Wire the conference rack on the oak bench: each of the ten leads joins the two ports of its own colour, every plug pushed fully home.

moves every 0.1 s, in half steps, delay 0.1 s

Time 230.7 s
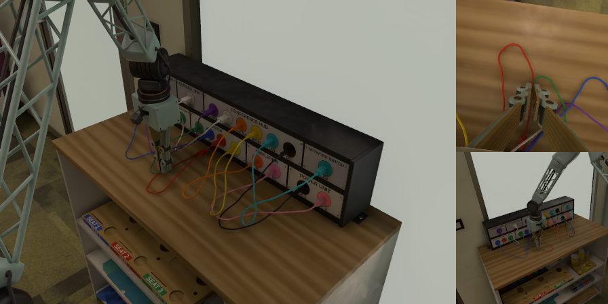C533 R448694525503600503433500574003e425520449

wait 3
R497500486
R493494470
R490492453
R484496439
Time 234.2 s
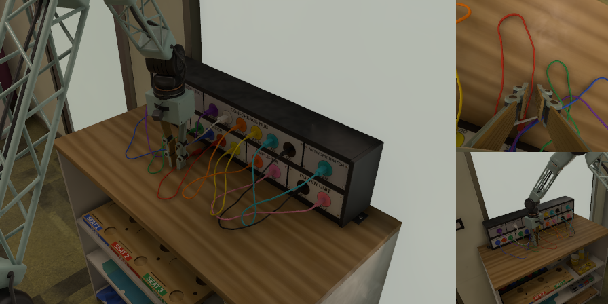C533 R457695532502600502415500553017e431524453

R500504500500500500483
hold
hold
hold
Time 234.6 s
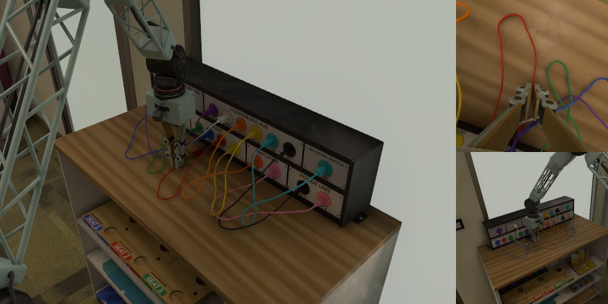C533 R457695532502600502415500553003e431524453

hold
hold
R495496486
R487490471
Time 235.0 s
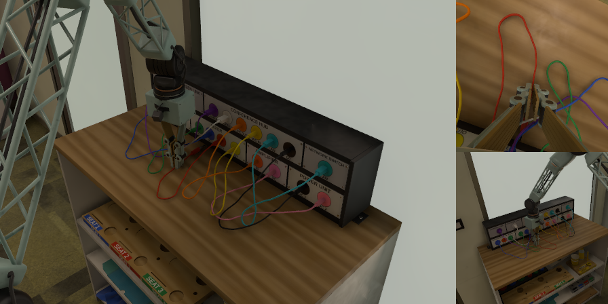C533 R457695532502600502415500553003e431524453

R480490456
R475496446
R474500440
R474500440
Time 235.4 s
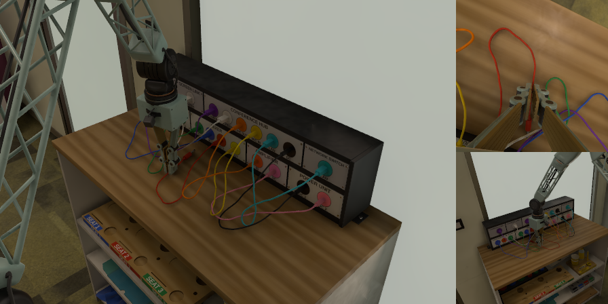C533 R452694521502600504415500553003e428519447

R472500440
R472500440
R475500446
R480500454
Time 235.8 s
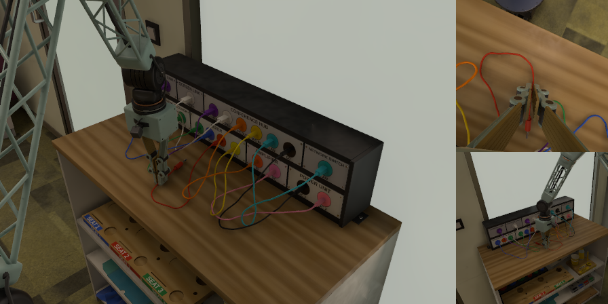C533 R445694507502600504415500553003e424512439

R483502463
R487504471498500500517
R493504487
R498500496
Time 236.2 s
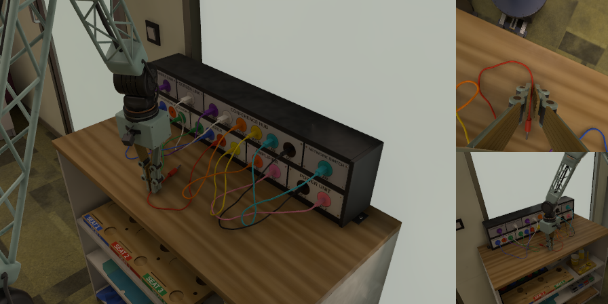C533 R443694501503600504415500553010e423510437

hold
R500498500498500500514
R500484500
R502468504
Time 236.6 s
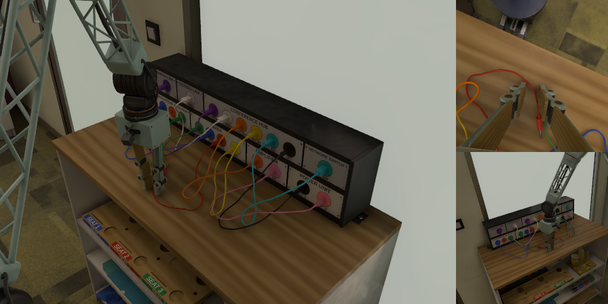C533 R443694501502600503415501553034e423510437

R516456521504500500500
R528456540506502497500
R537468555506504495500
R540486559508504495500
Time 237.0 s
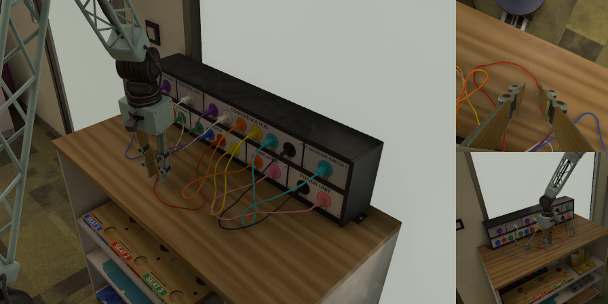C533 R447684507504600506415500553034e422507432

R537496549508504495500
R525496532506502495500
R512498517
R503500506504500498500
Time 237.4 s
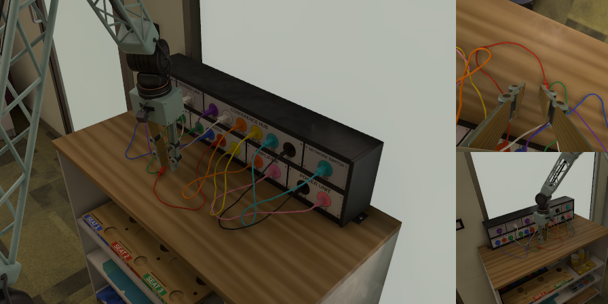C533 R453683516506599509417500555034e425509435

hold
hold
R492502499500492500489
R482504496500482500500
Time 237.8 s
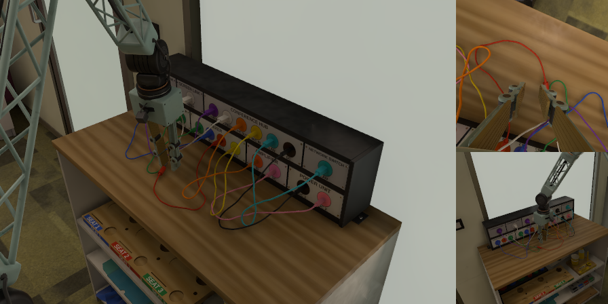C533 R453683516507599510416500555034e424509435

R473504494498474500500
R471506495498470500500
R471510495498470502500
R475512494498472502500
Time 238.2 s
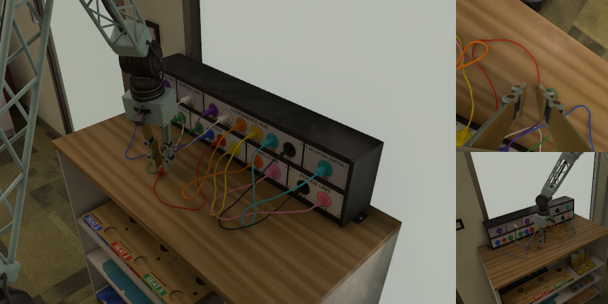C533 R447684515505599510407501537023e423509435

R482518498500482502500
R490522499
R496514498500498500500
hold
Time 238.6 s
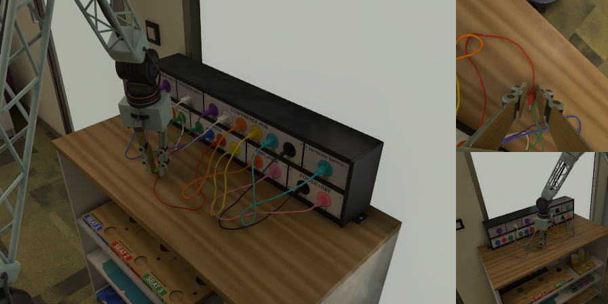C533 R444688514503599510403500526023e422510437

R500500500
hold
hold
hold
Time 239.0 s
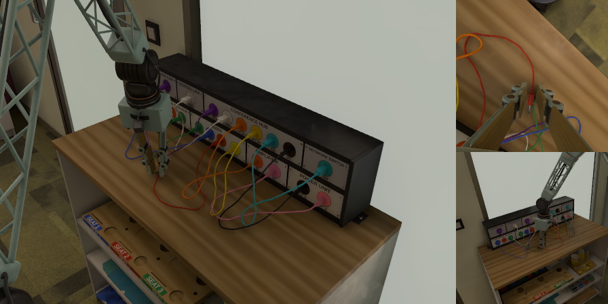C533 R444688514503599510403501526023e422510437

R500514498
R498526498
R498530500
R501522506
R509512527
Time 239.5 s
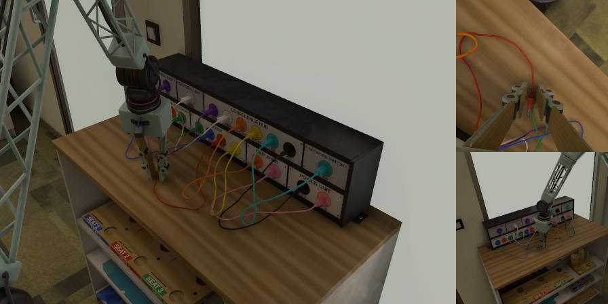C533 R444693514503599510403501526023e423512440

R512504545500500500477
R509504537
R501502516
hold
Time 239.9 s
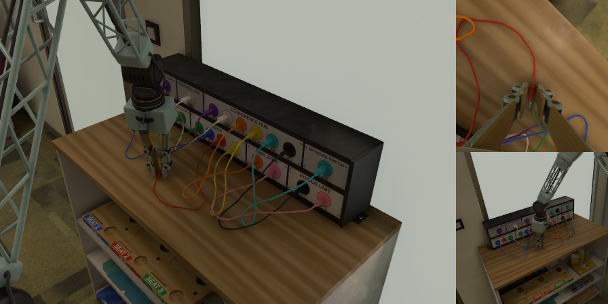C533 R445694521503600509403500526014e424516445

hold
hold
hold
hold
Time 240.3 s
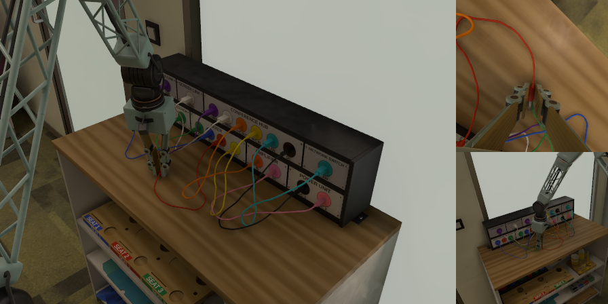C533 R445694521503599510403501526013e424516444

R498482502500502504500
R497460506503508506500
R492440523505516510500
R486436547507522513500
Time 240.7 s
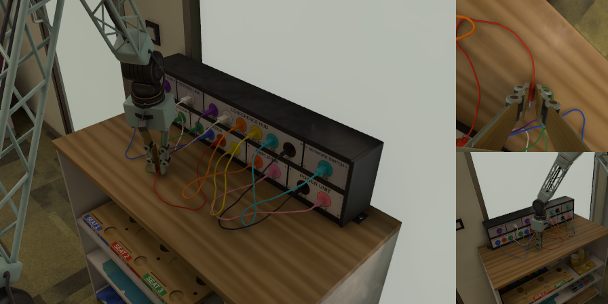C533 R445690522502599511404499528013e423514442

R481446574510524517500
R474462593510524519500
R473474603512524517500
R475476603512524517500
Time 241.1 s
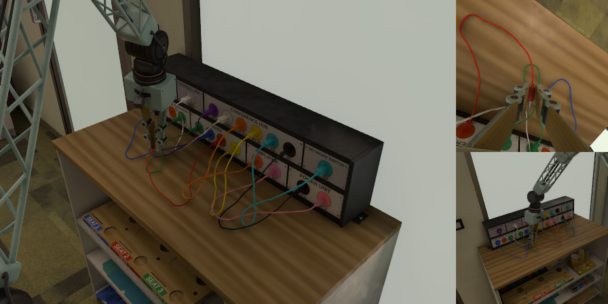C533 R441678536494598516412487545013e423513441

R479482604514526517500
R486488608516526519500
R490496607516526519500
R496504605516526517500
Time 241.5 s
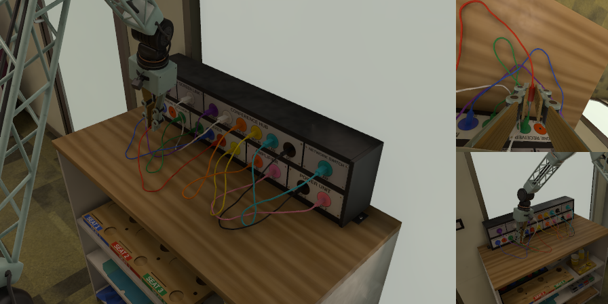C533 R437674559487596524424474560013e424519449

R495528593513520513500
R495546575511512507500
R501544552
R509528531506502501500
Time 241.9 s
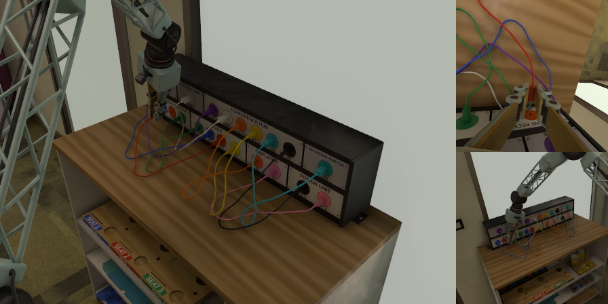C533 R436679579482593532436464568013e427529460

R509512513
hold
R500502500
hold
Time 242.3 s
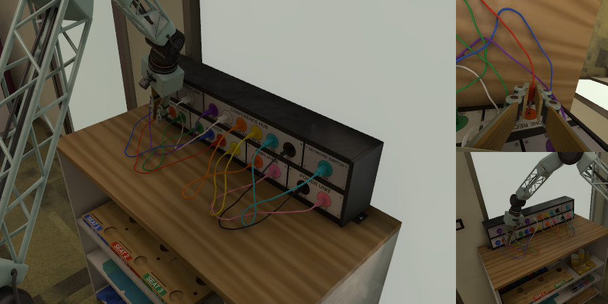C533 R437682583482592535437462568013e428533463

hold
hold
R500500502
hold
hold
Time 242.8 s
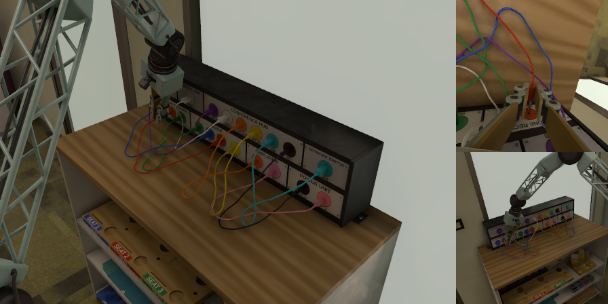C533 R437683583482592535437462568013e428533464

hold
R504498504
R507498505
R509500507
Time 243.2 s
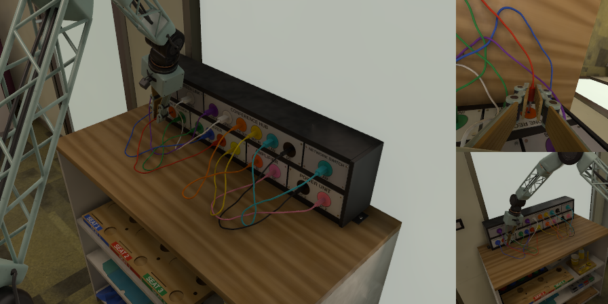C533 R438682584482592535437462568013e428533464

R509500507
R511500509
R515500515502500498500
R520500520
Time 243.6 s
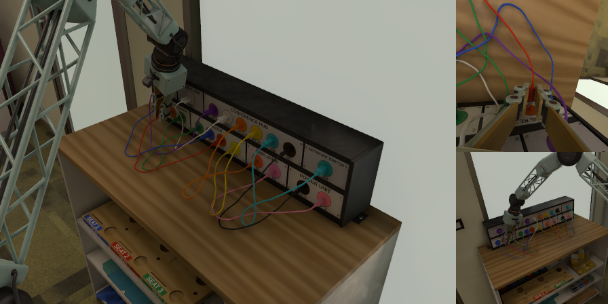C533 R440682586482592534437462568013e429535465

R518500516
R522500520504502498500
R522500522
R526500526506502495500
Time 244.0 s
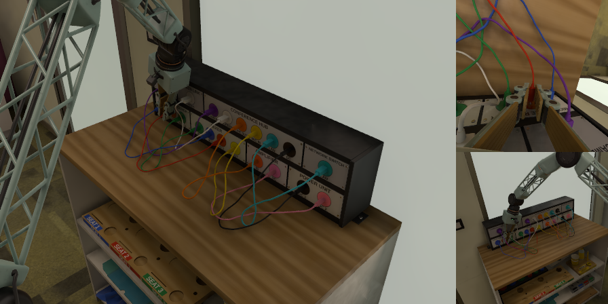C533 R442682588482592534437463568013e431537467

R524500526508502495500
R520498522
hold
R507500511504502496500
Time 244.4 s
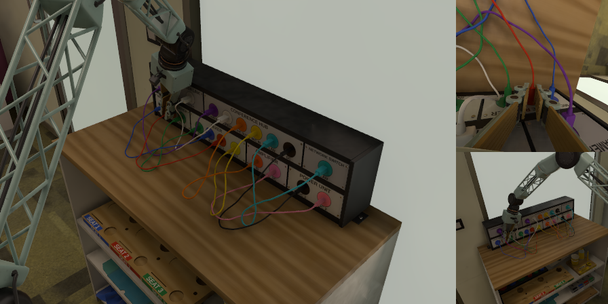C533 R444682590482592534437462568013e432538467

R496500500502500500500
R496500496
hold
hold
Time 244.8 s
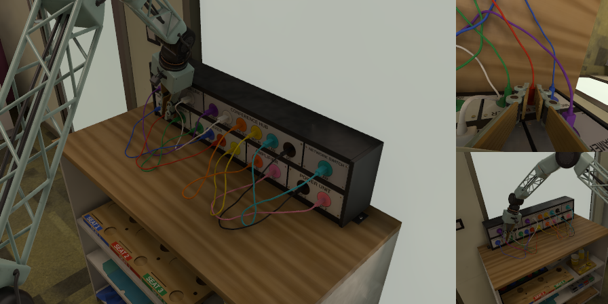C533 R444683590481592535437461567013e432538467

R500500498500500500511
hold
hold
hold
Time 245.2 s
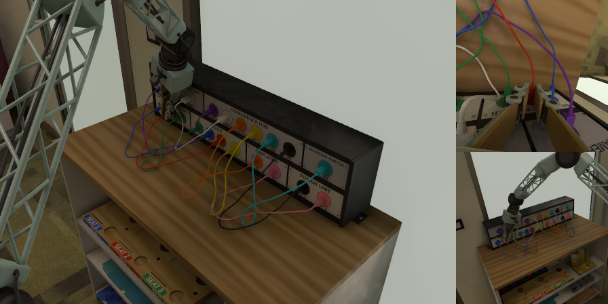C533 R444683590481592535436462567017e432538467

hold
hold
R500496498
R501482490
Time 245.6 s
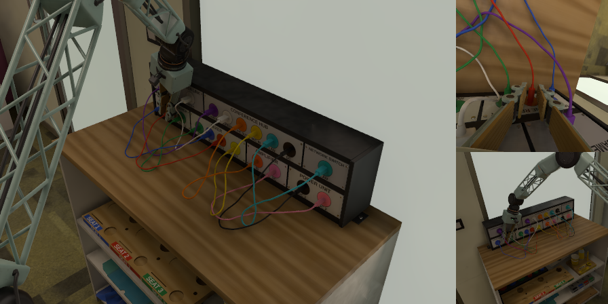C533 R443682589481592535437462567024e432537467

R502462480
R503436468
R504418459
R498408454
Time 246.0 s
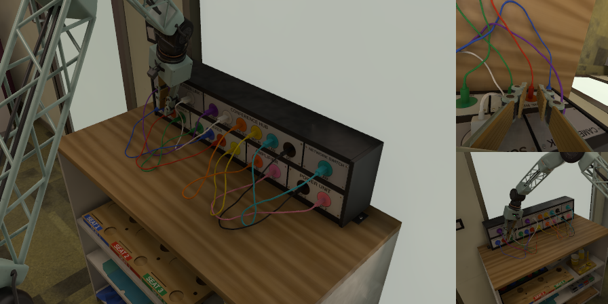C533 R444672584482592535437461567024e431531461

R485408451
R472410452
R462414453496500500536
R456420456
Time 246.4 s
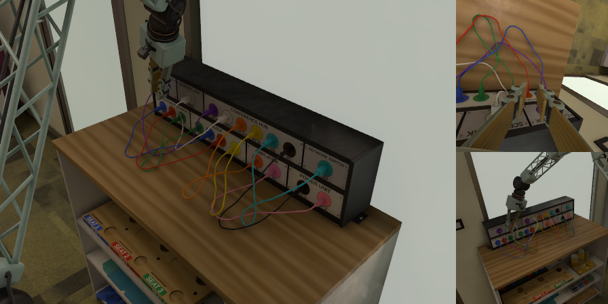C533 R440652574482592536437461567024e427518447

R456426460
R465442469
R478462480
R489484491
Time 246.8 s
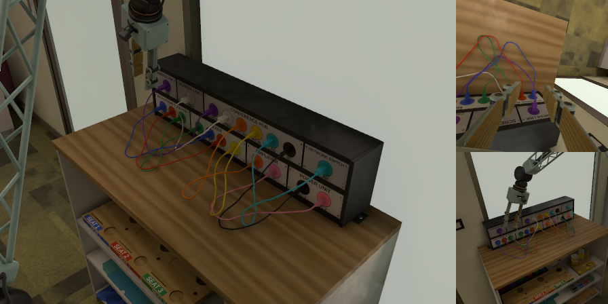C533 R431637566483592536437462567060e420508434

hold
hold
R500500500
hold
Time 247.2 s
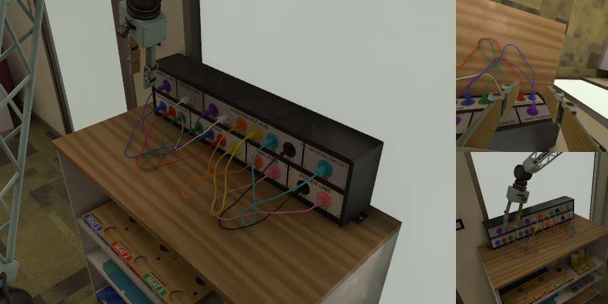C533 R431636565482592534437462568060e419507433

hold
hold
hold
hold
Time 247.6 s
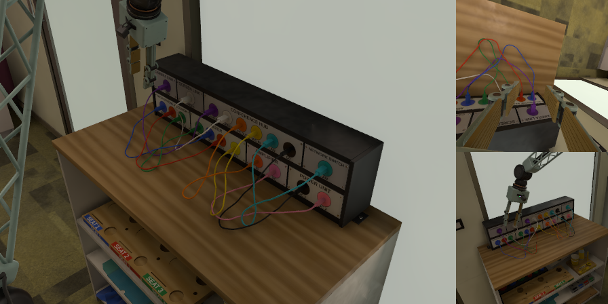C533 R431636565482592534437462568060e419507433

hold
hold
hold
hold
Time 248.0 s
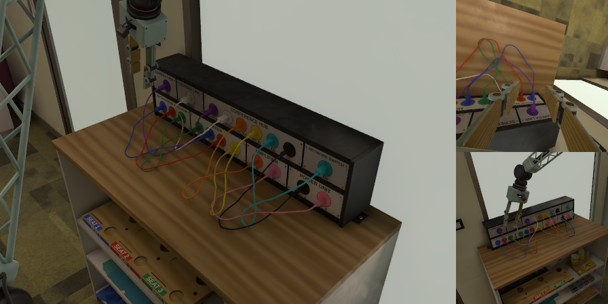C533 R431636565482592534437462568060e419507433

done
